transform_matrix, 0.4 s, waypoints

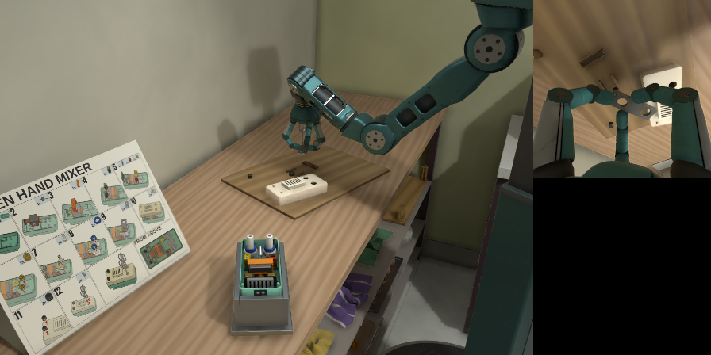R 553 142 104, -1 1 -100, -66 75 1, 28, tips 0 -20 134, 20 11 136, -20 12 137. Base. Camera -552 998 702, 75 -49 -45, -55 -84 -1
matrix: -0.747 -0.664 -0.007 0.553 -0.664 0.747 0.008 0.142 0.000 0.011 -1.000 0.104; gripper: 0.028; thumb: 0.000 -0.020 0.134; index: 0.020 0.011 0.136; middle: -0.020 0.012 0.137
base: 0.000 0.000 0.000

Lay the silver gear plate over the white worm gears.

matrix: -0.391 -0.920 -0.013 0.495 -0.920 0.391 0.011 0.248 -0.006 0.016 -1.000 0.123; gripper: 0.013; index: 0.014 0.009 0.134; middle: -0.014 0.009 0.133
